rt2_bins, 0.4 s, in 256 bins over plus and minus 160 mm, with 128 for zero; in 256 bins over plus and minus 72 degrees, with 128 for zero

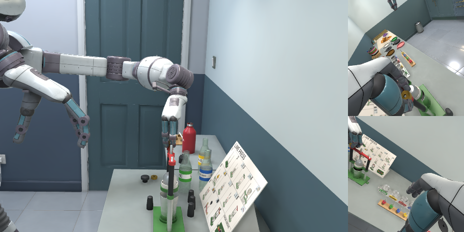R 432 -542 445, 0 0 -100, 100 0 0, 119, tips 21 -14 152, 30 130 154, 6 130 155. L 729 -96 292, 1 -1 -100, 15 99 0, 20, tips 22 -37 153, 30 -77 154, 5 -78 153. Base. Camera 658 -1318 702, 7 97 -25, 100 -6 4

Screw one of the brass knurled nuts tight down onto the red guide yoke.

0 128 128 128 128 128 128 0 128 128 128 128 128 128 128 128 128 128 129 128 127 128 99 243 128 128 128 128 128 128 128 128 128 128 128 128
